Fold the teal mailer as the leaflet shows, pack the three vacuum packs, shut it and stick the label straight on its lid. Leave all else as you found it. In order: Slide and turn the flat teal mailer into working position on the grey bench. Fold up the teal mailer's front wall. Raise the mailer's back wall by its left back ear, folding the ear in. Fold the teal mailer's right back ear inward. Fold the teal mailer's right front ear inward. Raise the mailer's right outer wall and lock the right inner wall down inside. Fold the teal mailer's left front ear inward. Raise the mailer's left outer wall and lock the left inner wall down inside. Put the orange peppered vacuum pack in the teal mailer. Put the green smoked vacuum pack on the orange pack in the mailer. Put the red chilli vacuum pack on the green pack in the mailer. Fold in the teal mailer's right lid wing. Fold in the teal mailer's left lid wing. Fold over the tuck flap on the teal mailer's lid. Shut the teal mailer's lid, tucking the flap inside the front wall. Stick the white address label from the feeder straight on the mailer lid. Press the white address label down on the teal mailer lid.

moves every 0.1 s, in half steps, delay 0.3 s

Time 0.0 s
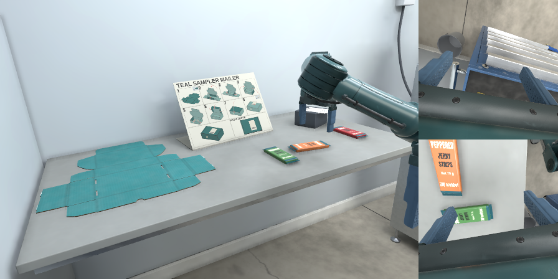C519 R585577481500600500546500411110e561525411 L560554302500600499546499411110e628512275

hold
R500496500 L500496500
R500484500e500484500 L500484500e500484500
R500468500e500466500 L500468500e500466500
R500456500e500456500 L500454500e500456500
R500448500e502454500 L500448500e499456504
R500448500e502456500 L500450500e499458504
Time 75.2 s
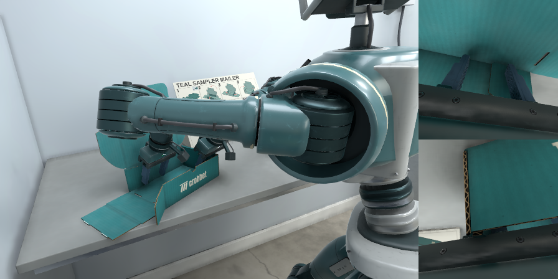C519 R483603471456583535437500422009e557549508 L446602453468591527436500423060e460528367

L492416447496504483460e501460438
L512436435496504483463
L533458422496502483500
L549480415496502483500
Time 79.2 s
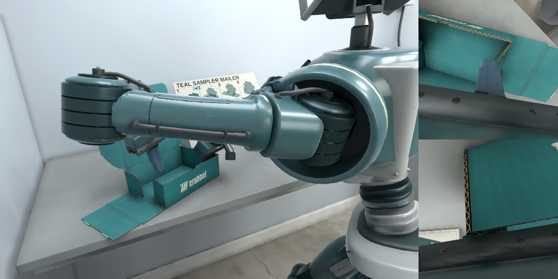C519 R483603471456583535438500422009e556549508 L454581421512598514436518425000e460521339

L414518438493500504500
L414520438493500504500
L416524439494500507500
L424542447494498507500e499512494
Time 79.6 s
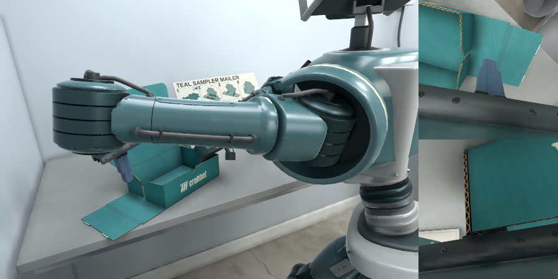C519 R483603471456583535438500422009e556549508 L436582407509599511436514424000e460523332

L437566456493498504500
L461588474493500504500
L482598489495500505500
L494578501
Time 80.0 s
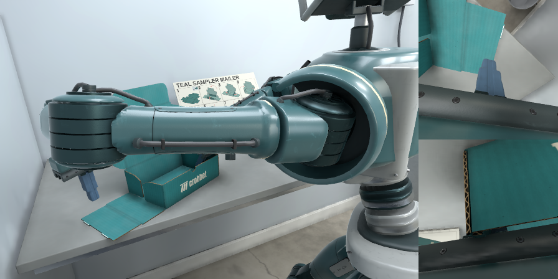C519 R483603471456583535438500422009e556549508 L420589394505600506436508424000e460526331

L497550503498500501500
L497524503
hold
hold
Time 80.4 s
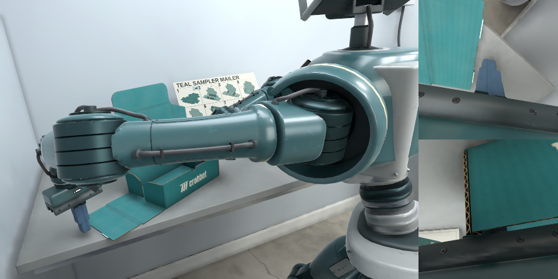C519 R483603471456583535438500422009e556549508 L416606391503600503436504423000e459532333

L501508506
L504504509
L508504516
L513504522e501492504
L515504522
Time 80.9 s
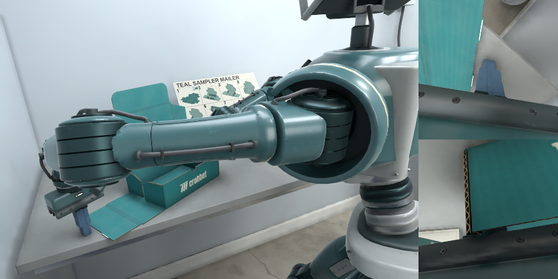C519 R483603471456583535438500422009e557549508 L416607391502600502436503423000e459532333

L514500520
L512488519
L514472520
L517458525
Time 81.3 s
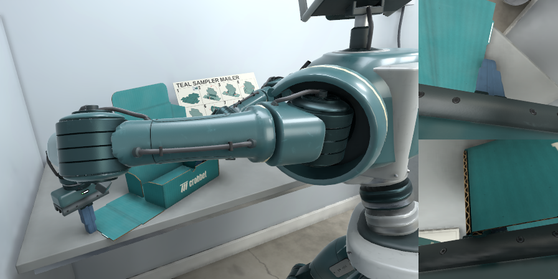C519 R483603471456583535438500422009e556549509 L418607394501600502436502423000e459531334

L522452530
L525452535
L523464532
L496500501506502493500e502500492
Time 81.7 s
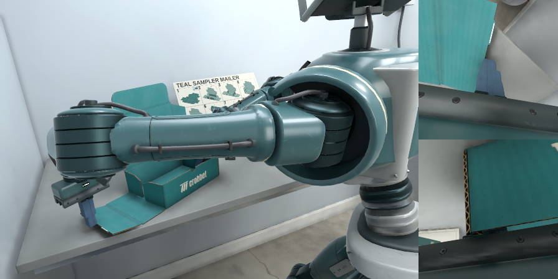C519 R483603471456583535438500422009e556549508 L419600395500600501437501423000e459528334

L469536468508500492500
L467562465510500492500
L481568483508500494500
L493546496505500497500
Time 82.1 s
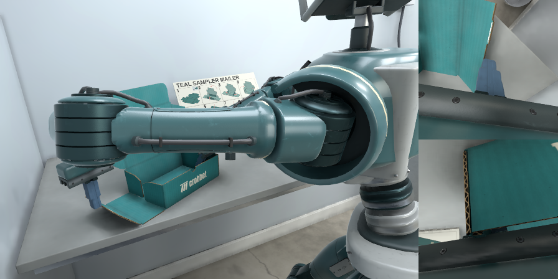C519 R483603471456583535438499422009e557549508 L420595396503600503436504423000e460528333

L496518501
hold
hold
hold
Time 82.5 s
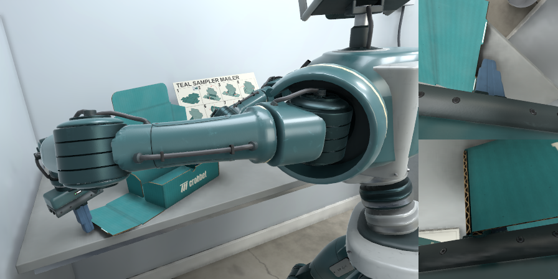C519 R483603471456583535438500422009e557549508 L417605393506599508436510424000e460533332

hold
hold
L499502504
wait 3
R497534505 L507506504503500495500
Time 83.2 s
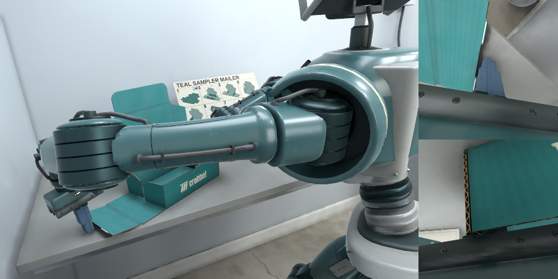C519 R483603471456583535438500422009e556549508 L417605393506599508436510424000e460533332

R497530505 L517506508509498490500
L518490511516498485500
L511470513523500483512e504496484
L510458517529502480500
L510454519533502483526
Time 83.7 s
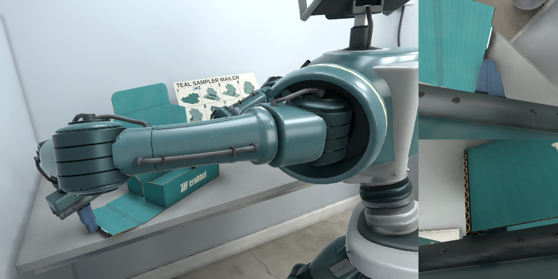C519 R483603471456583535438500422009e556549508 L420604394512598515438519424000e460534330

L515456522534502488500
L518458527535502492515
L518468529530504495500
L516480527523504497508
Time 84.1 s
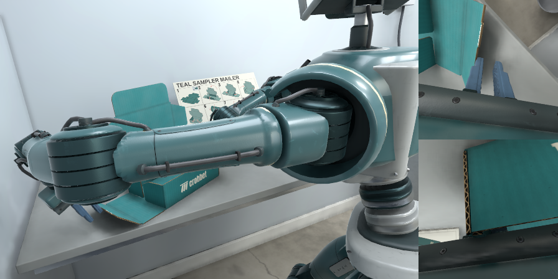C519 R483603471456583535438500422009e556549508 L423594397523590536441543432026e462534324

L515486524519502498500
L516488527519504498514
L524488537522504503500
L533488549525504508519
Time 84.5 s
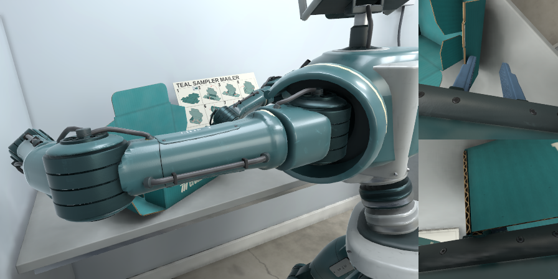C519 R483603471456583535438500422009e556549508 L426589402525581552440556442040e464535319

L538490556525504514500e509504482
R498530508 L535498558522502518516e504504491
L535504558519502517500e503508495
L537512552517502516494e500508500
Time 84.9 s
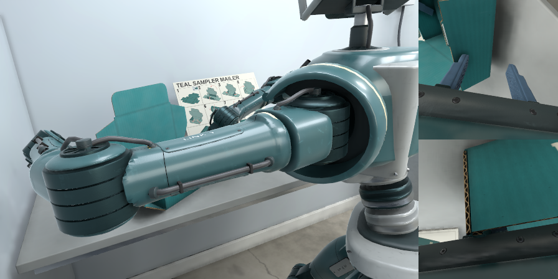C519 R483603471456583534438500421009e557549508 L433585411522572566435561454067e465537316

L553520537510500519500
L568524525503496521485
L556524524497490522500
L535520527492488523494
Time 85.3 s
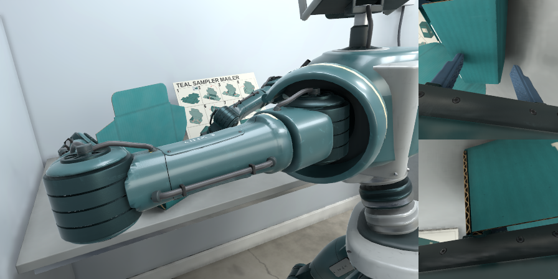C519 R483603471456583534438500421009e557549509 L442587422513566574427557462070e466538314

L515520522486484523500
L503522513480482522497
L494524507478480521500
L490526506477478519496
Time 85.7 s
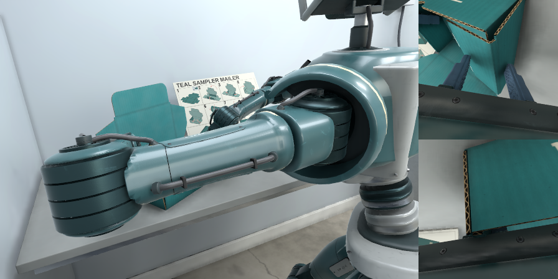C519 R483603471456583534438499421009e557549509 L451590426494570571422541452057e465534316

L490528506475478519500
L489528503475478519493
L489526502477478519500e483498560
L490526500480480516490e486498556
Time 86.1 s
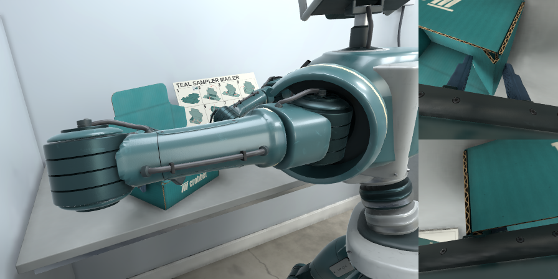C519 R483603471456583534438499421009e557549509 L450595427473578556427520435050e462533325

L488522497485486511500
L491518496490494506490
L489512493495498503490
L490506491498500500490
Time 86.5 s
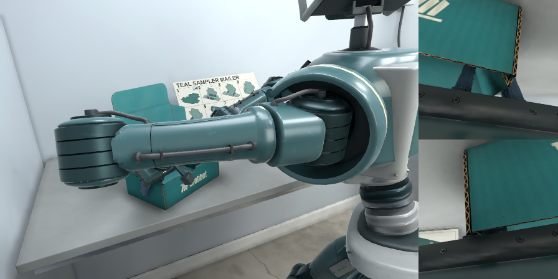C519 R483603471456583534438499421009e557549509 L448599427456581539435502424034e459533335

L486502490499500498490
L486500488499500498490
L488498491500498500490
L489500493500498500491
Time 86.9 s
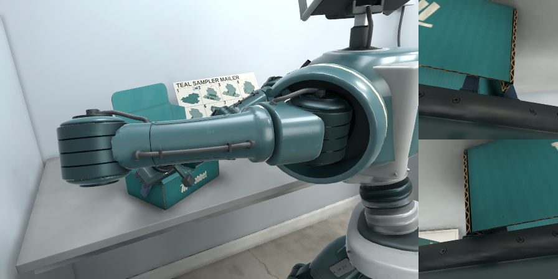C519 R483603471456583534438499421009e557549509 L447599426455581538436500423021e459533335

hold
L491500496498500500500
hold
L492500498498500500495
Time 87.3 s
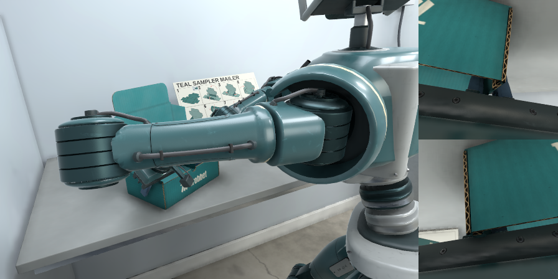C519 R483603471455583534438499421009e557549509 L446599425455581538436501423012e459533333

hold
L492500498500500500504
hold
hold
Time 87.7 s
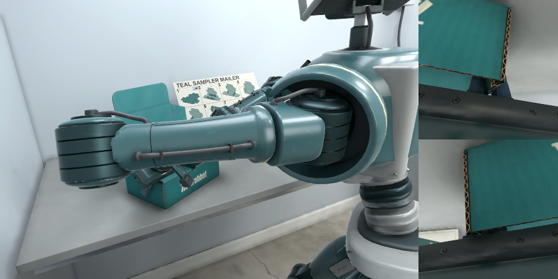C519 R483603471455583534438499421009e557549509 L446599425454581537436500423010e459533334

R498530508
L494500499500502498504
hold
hold
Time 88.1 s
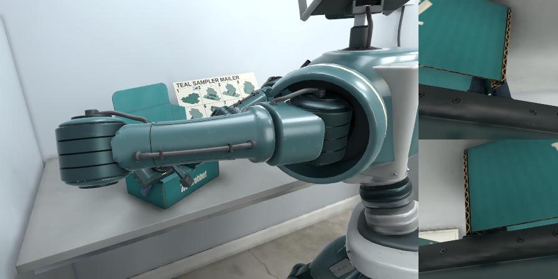C519 R483603471455583534438499421009e557549509 L446599425454580537437499423010e459533334

hold
hold
L494512499
L494522499
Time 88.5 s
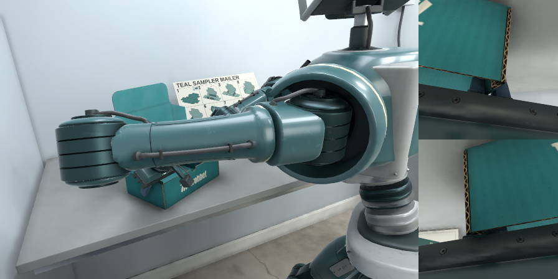C519 R483603471456583534438499421009e557549508 L446599425453580537437499423010e459533334

L497530497
L497542497
L497550497
L497556497
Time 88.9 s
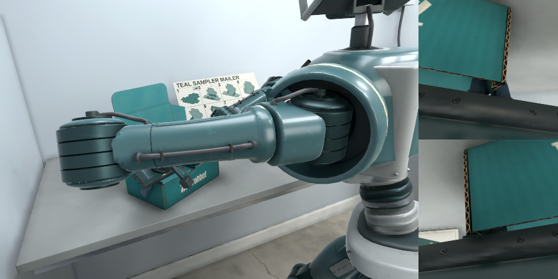C519 R483603471456583534438499421009e556549508 L446600425453580537437499422010e459534334

L496554499
hold
hold
hold
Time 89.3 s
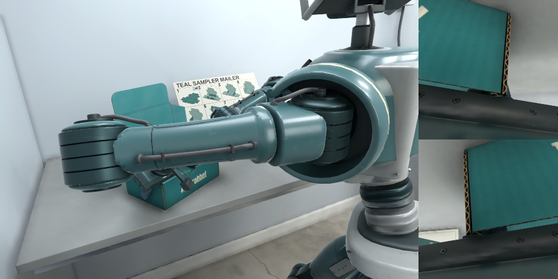C519 R483603471456583534438499421009e556549508 L446601425453581536438499422010e459535335

hold
R498506508 L494522499e499504496
R502486509e500502498 L500500502e502492492
R520480519e521490515 L518494512
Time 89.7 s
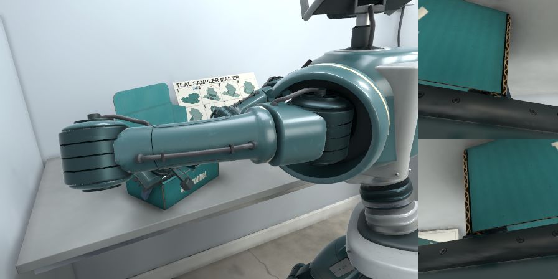C519 R483603471456583534438499421009e556549508 L446602425454581536437499422009e459535335

R544484529e541486526 L542494523
R557492535e553490529 L555498526
R557498535e557494528 L555502526
R556498532 L554504523
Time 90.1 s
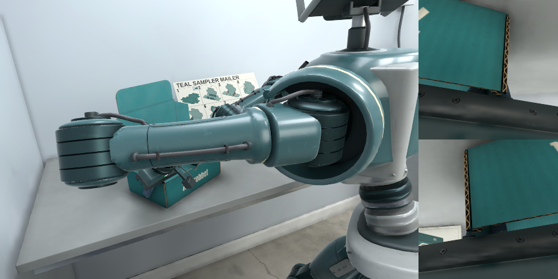C519 R488601473455582536438501422009e560547511 L450600427454580538437500422009e458534337

R558498533 L554504523
R560498533500502502500 L556504524
R558498533 L556504524
R558498533 L554502523e503500554
